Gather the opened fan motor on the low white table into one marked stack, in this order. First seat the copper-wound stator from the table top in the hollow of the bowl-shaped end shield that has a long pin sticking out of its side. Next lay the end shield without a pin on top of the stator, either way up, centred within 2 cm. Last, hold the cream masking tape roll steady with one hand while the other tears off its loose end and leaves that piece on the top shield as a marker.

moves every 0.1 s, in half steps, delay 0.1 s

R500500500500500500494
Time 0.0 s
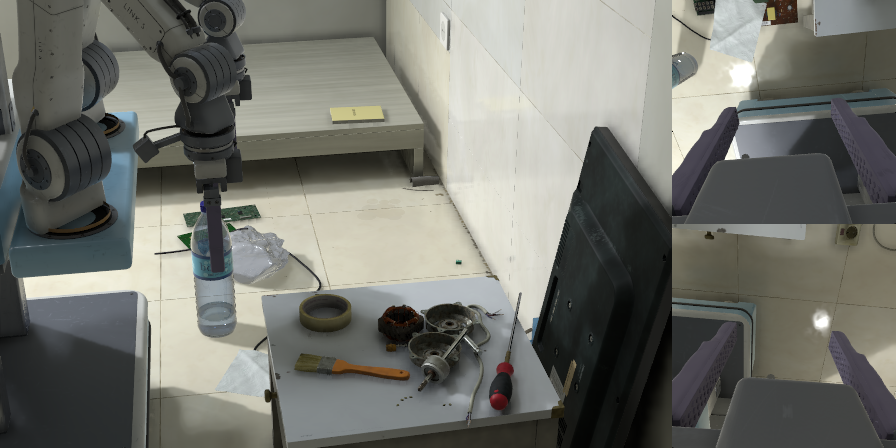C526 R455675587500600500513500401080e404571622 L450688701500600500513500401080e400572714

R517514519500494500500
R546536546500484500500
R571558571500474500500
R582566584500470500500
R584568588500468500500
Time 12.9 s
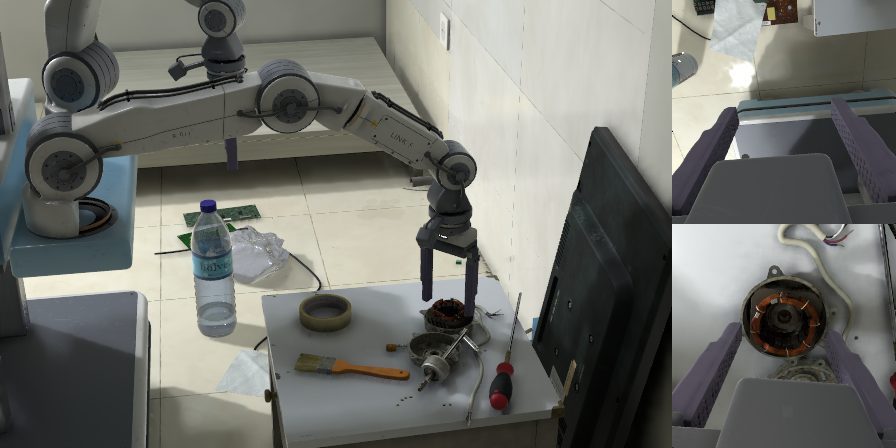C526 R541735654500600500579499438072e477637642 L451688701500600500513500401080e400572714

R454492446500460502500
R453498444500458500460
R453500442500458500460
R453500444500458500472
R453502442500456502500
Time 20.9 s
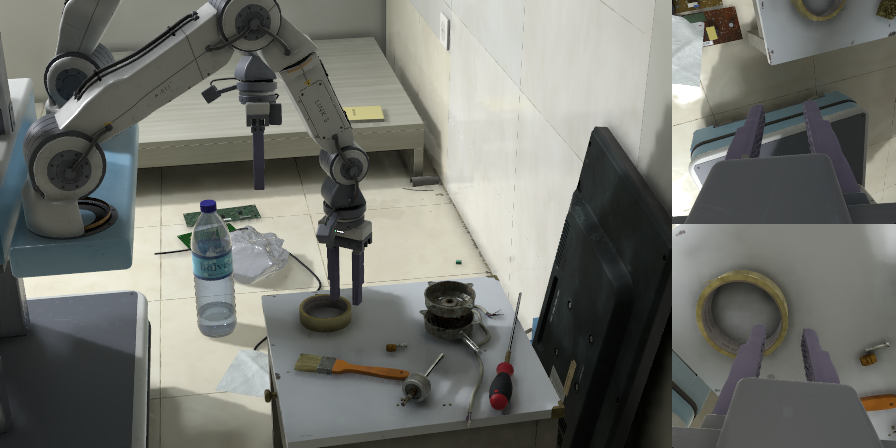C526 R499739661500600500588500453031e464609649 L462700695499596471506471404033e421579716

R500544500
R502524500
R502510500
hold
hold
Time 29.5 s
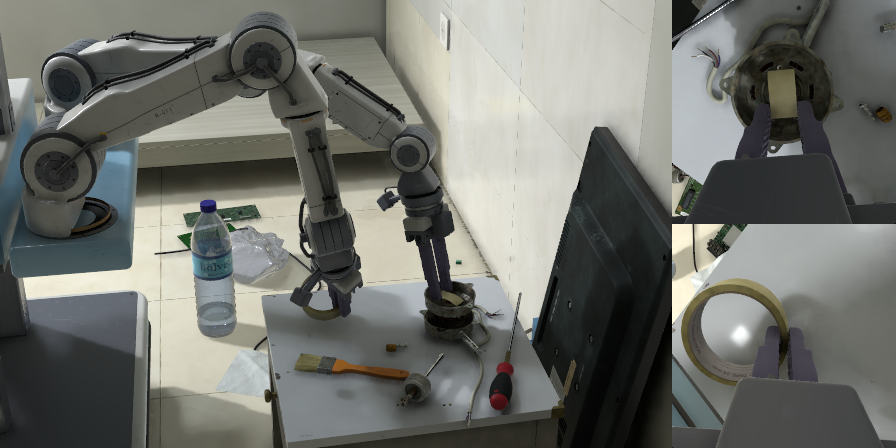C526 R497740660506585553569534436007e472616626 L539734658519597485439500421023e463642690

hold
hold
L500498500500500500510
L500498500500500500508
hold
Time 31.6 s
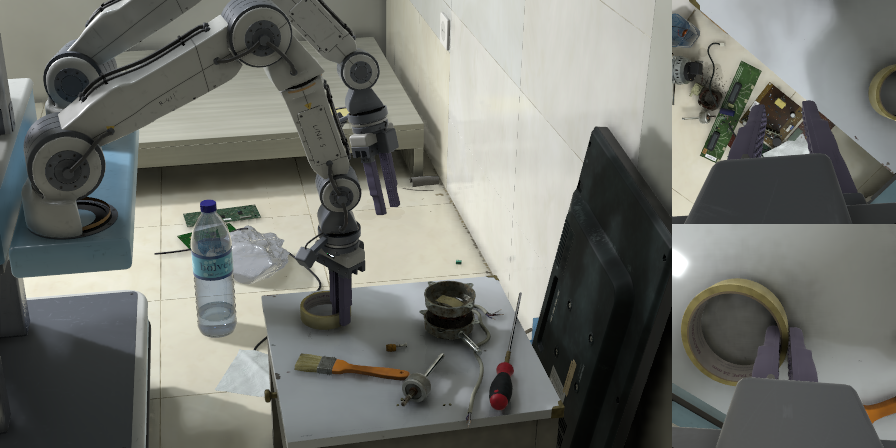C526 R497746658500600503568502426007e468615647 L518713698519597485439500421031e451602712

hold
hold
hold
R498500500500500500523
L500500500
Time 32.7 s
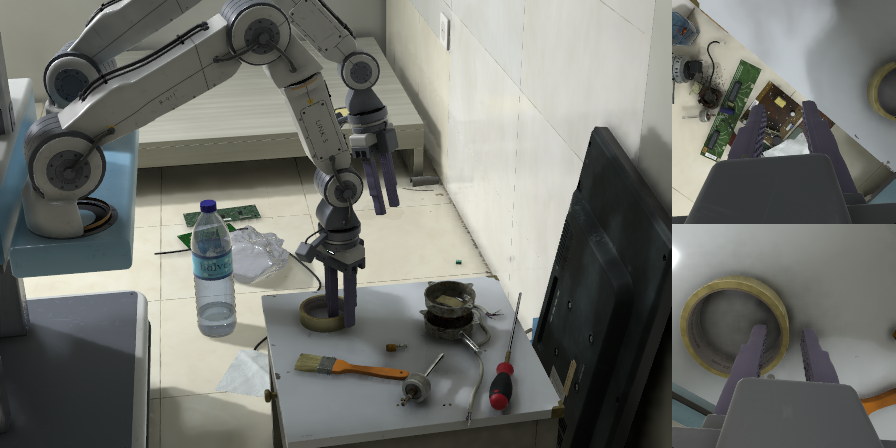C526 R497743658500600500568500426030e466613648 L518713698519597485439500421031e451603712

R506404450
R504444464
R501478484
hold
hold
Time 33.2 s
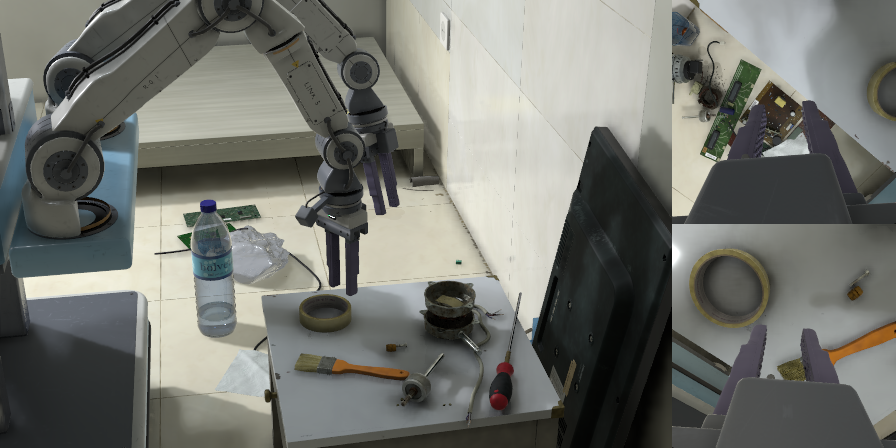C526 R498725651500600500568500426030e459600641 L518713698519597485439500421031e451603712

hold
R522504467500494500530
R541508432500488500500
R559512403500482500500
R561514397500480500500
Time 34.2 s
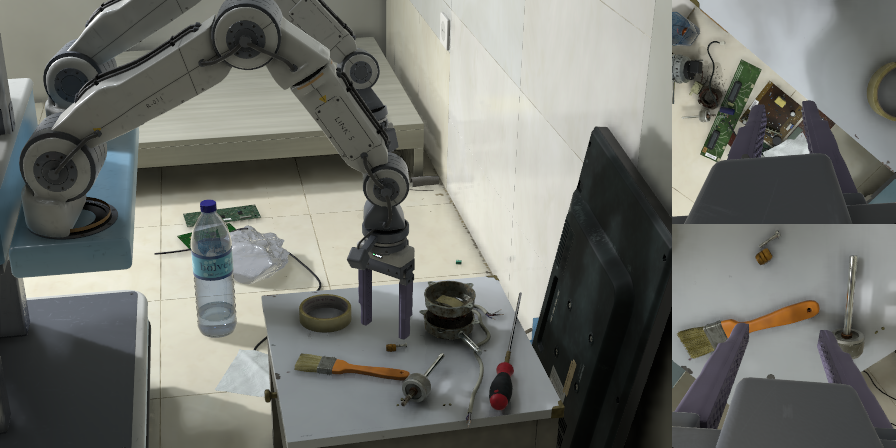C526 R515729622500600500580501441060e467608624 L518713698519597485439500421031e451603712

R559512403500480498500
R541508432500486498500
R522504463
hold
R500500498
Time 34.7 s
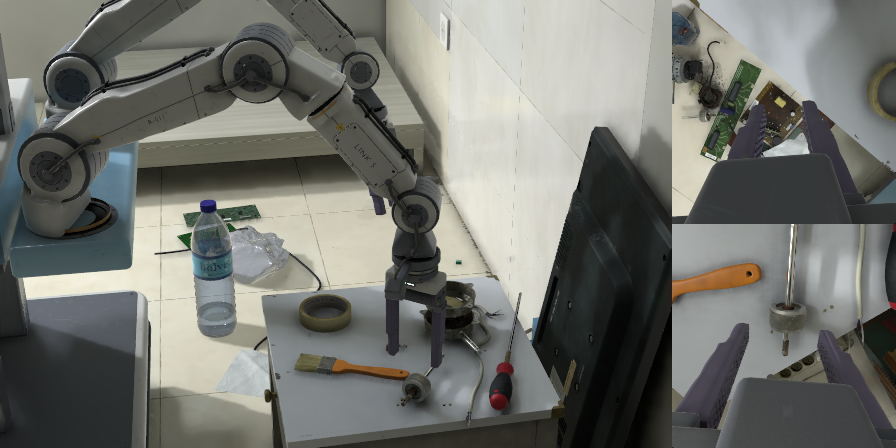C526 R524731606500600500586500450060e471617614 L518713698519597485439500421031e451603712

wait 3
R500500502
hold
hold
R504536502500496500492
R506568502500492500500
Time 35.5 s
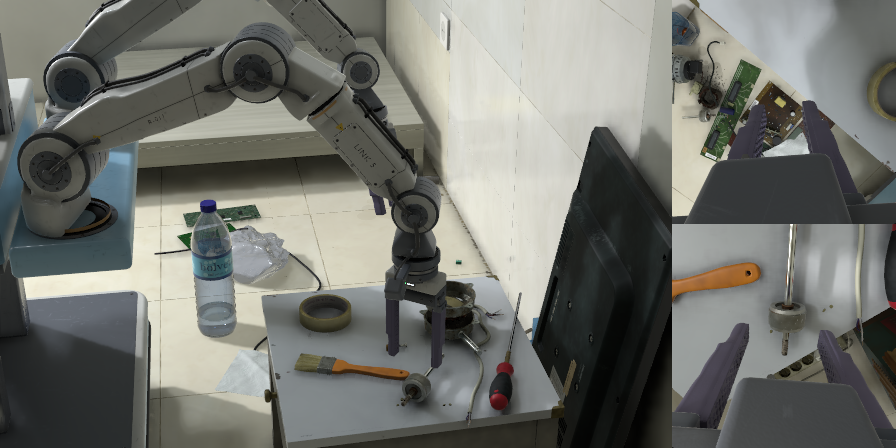C526 R524731606500600500586500449060e471616614 L518713698519597485439500421031e451603712

R506582502
R504566500
R502540500500498500500
R502522498
hold
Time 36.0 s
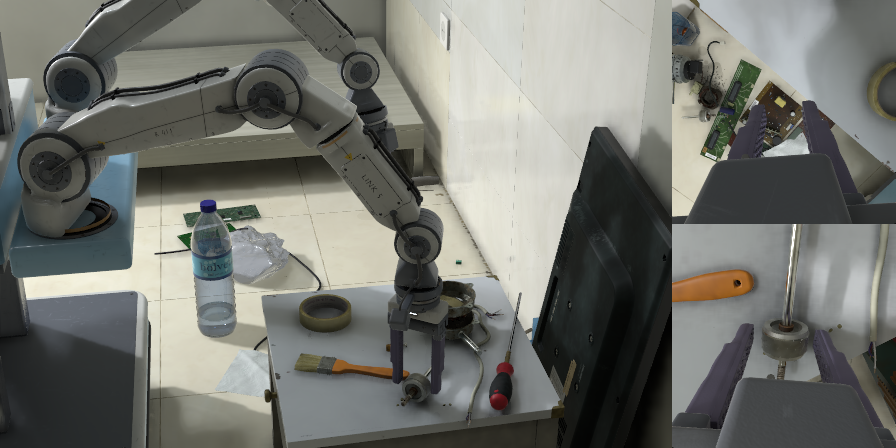C526 R525744606500600500588500453052e475626614 L518713698519597485439500421031e451603712

hold
R500500500
R500500500500500500460
R500500500500500500460
R500500500500500500460
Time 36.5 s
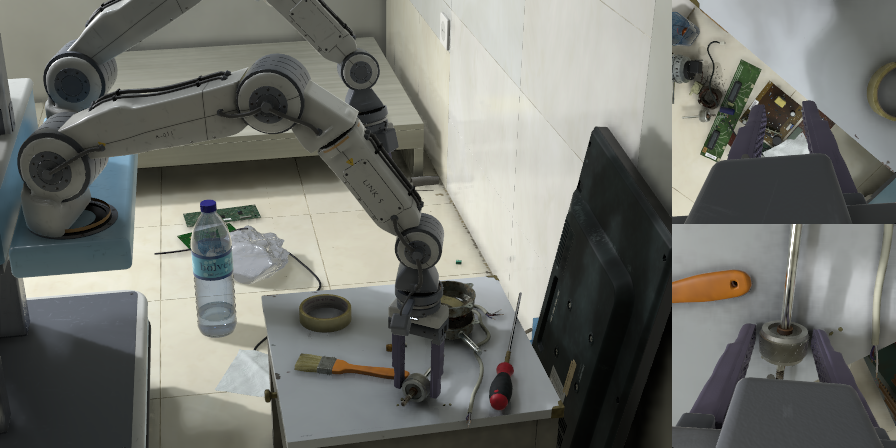C526 R525745606500600500588500453040e476627614 L518713698519597485439500421031e451603712

R500500500500500500490
R500500500500500500490
R500500500500500500490
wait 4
R504484506500504500500
R511472515500508500500
R525470531500516500500
R534484542500522500500
R534502546500522500500
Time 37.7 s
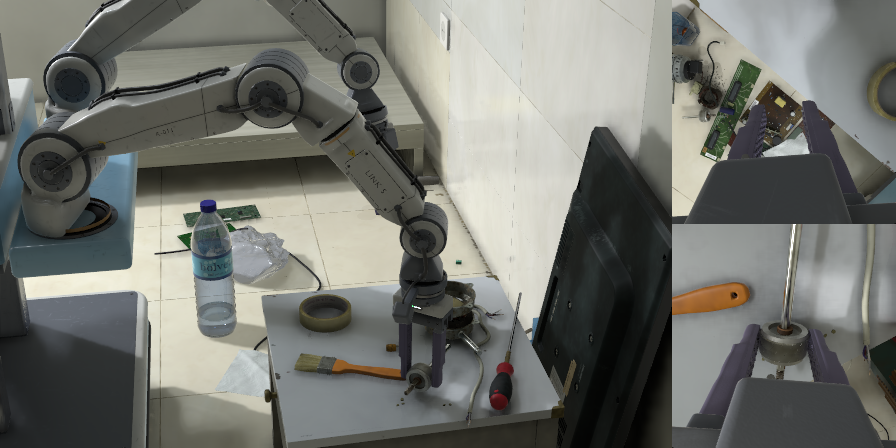C526 R527741609500600500585500448040e475626615 L518713698519597485439500421031e451603712

R530512537500520500500
R519518523
R510518510
hold
R502506500500500498500
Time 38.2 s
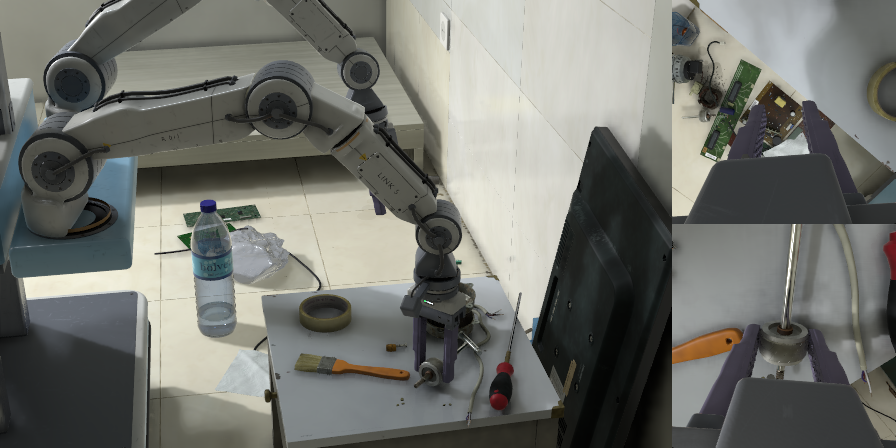C526 R532744615499600500579501439040e478632619 L518713698519597485439500421031e451603712

R500500500
hold
hold
R500500500500500500511
hold
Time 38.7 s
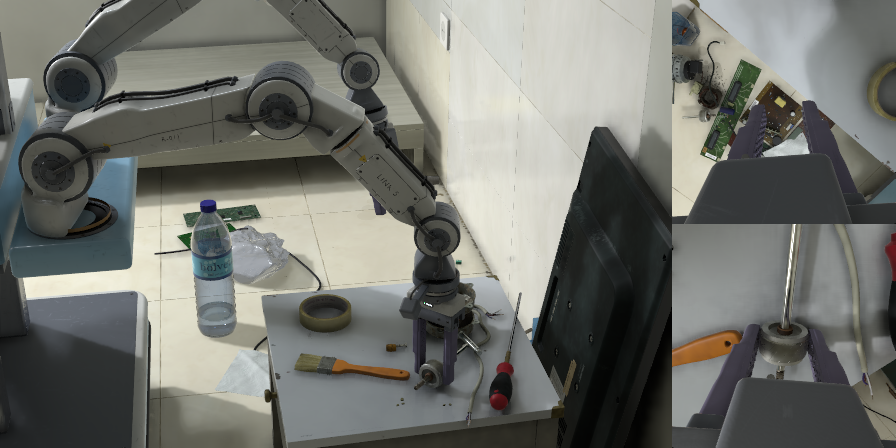C526 R532745615500600500579500439044e478632619 L518713698519597485439500421031e451603712

hold
hold
R500494500
R500472500
R498446500
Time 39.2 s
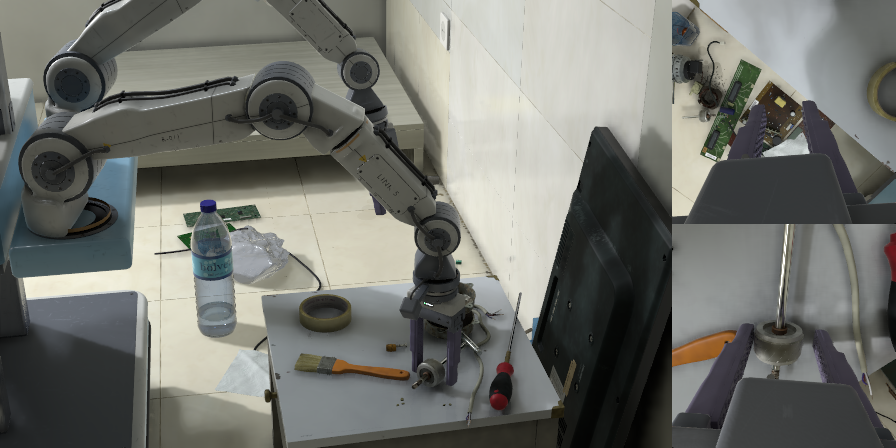C526 R532744615500600500579500439051e477631619 L518713698519597485439500421031e451603712

R492424494
R483416487
R467410476
R457412472
R465438476
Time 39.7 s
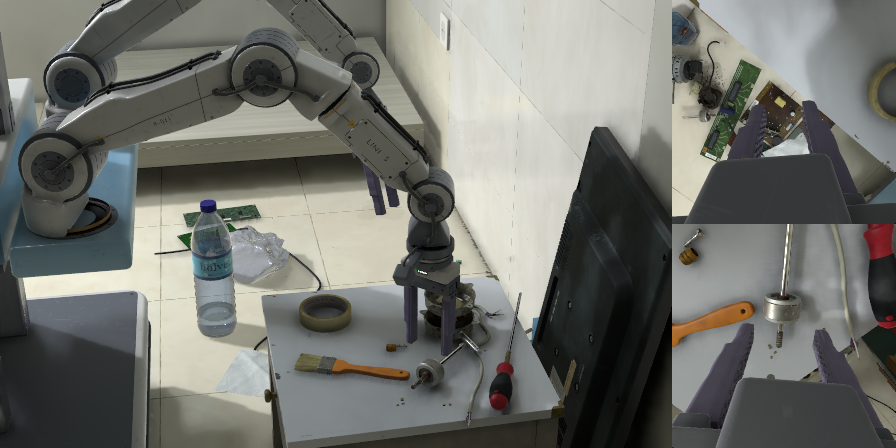C526 R529728613501600500579500439051e473620619 L518713698519597485439500421031e451603712

R481468487
hold
hold
hold
hold
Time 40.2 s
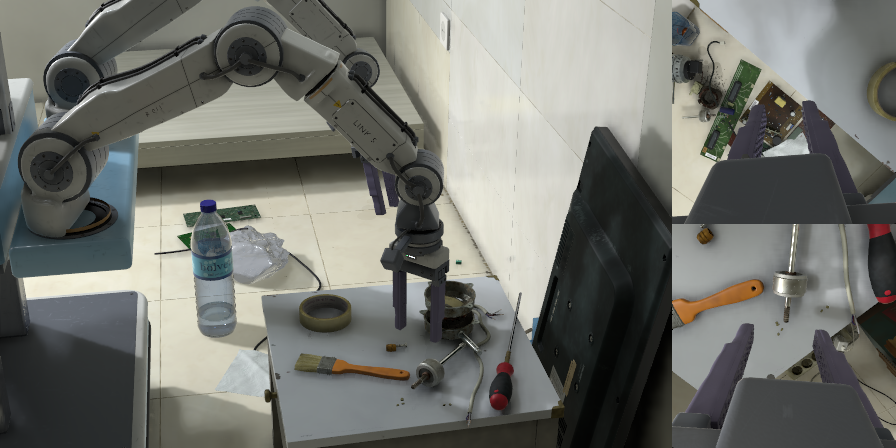C526 R525722610500600500579500439051e469612617 L518713698519597485439500421031e451603712

hold
hold
hold
hold
hold
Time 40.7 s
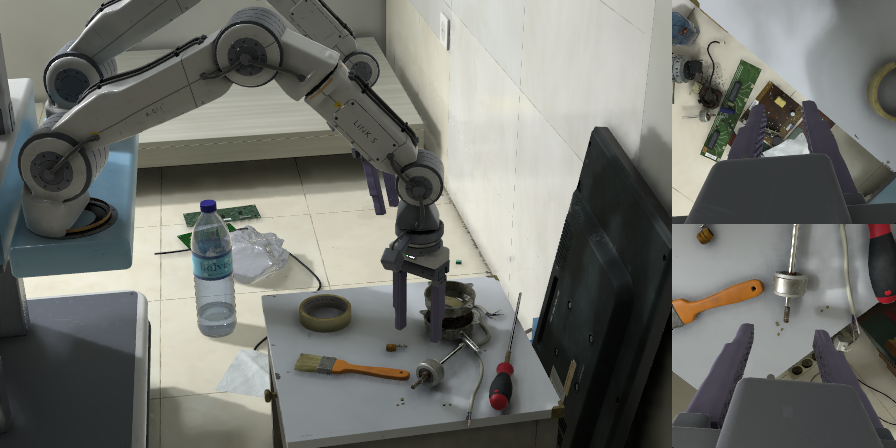C526 R525722610500600500579500439051e469612617 L518713698519597485439500421031e451603712

done
